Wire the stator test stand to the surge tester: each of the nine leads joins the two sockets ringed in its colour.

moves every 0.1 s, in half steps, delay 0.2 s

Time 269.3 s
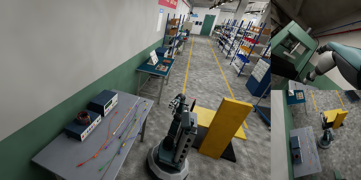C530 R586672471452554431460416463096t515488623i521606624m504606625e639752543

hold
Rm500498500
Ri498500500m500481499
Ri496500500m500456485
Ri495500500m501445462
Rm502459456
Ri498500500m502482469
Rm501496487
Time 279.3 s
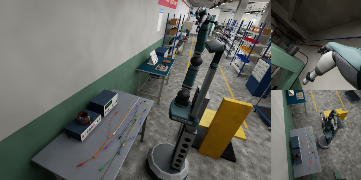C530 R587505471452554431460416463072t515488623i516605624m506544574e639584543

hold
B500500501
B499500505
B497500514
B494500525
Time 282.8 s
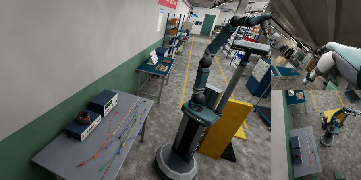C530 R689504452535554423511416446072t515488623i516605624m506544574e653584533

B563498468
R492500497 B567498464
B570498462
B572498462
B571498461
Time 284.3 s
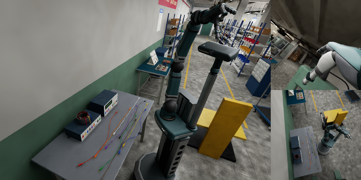C530 R589504407509554416494416445072t515488623i516605624m506544574e582584496

hold
hold
hold
hold
hold
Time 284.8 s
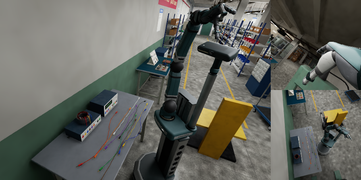C530 R589504407509554416494416445072t515488623i516605624m506544574e582584496

hold
R481504492502508501500t500502501i500498501
R460508484502516501500t500512501i500489501
R425516474503530502500
R394522469505540503500t500512501i499486501
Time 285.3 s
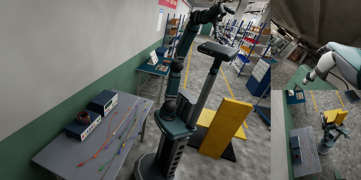C530 R588504407507554416493417445071t515488623i516605624m506544574e582584496

R372526472508546503500t500507499i499487500
R364528481508548503500t500506499i500487500
R360532493509546501500t500509500i500489500
R359532505509546501500t500511500i500488500
R358534516509544501500t500510500i500488500
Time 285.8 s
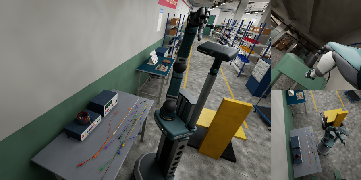C530 R562510400479558421477419446045t515504625i515583625m506544574e587584493

R359534525509544501500t500509500i500495500
R362538534509542501500t500509500i500494500
R367538545509540501500t500510500
R370540555510540500500t500504499i500492499
R373542564510538497500t501520494i503478493m500500498
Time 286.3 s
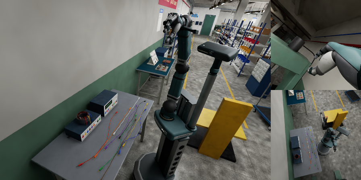C530 R527519404453563439458423452024t515518625i515571626m506544574e590583489

R377546569510538497500t500506499i501494499m500499500
R381546577510536497500t501516496i502488496m500500498
R388548585510536497500t499493503i498513504m500500501
R393550591510534497500i498512503
R400552595511532495500
